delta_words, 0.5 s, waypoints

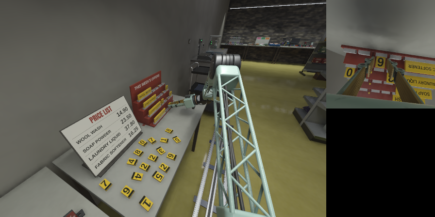R 86 634 1088, -80 43 41, -46 1 -89, 48. Base. Head -23 32. Camera 689, 0 53 85, 100 0 0

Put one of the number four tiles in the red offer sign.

R right 13 up 16 near 17 tipright 1 close 1
